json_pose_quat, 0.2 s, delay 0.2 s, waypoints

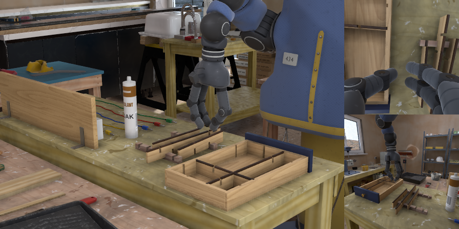R 672 40 122, 0 -8 -100, -1 -100 8, 13, tips 0 -19 176, 15 17 178, -15 17 178. Camera 1708 989 550, -66 -70 -28, -72 69 -2
{"arm": {"position": [0.672, 0.040, 0.122], "rotation": [0.042, 0.999, -0.004, 0.000], "gripper": 0.013, "thumb": [0.000, -0.019, 0.176], "index": [0.015, 0.017, 0.178], "middle": [-0.015, 0.017, 0.178]}}

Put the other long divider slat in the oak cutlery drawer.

{"arm": {"position": [0.651, -0.055, 0.111], "rotation": [0.040, 0.999, -0.006, -0.001], "gripper": 0.014, "middle": [-0.015, 0.018, 0.178]}}
